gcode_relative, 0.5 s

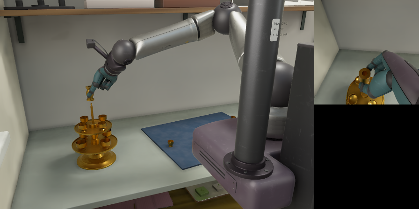R 560 377 280, 13 56 -82, 97 -22 0, 12, tips 15 27 124, 16 63 125, 7 45 63, -10 43 56, -22 41 51. Base. Camera -417 456 569, 89 -31 -34, -33 -94 -1

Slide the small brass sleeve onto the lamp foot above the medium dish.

G91 G1 X-0.7 Y-1.2 Z-0.3 A0.0 B0.0 C0.0 S0.0
M100 (thumb) 1.9 0.6 -1.0
M100 (index) -1.1 1.0 0.1
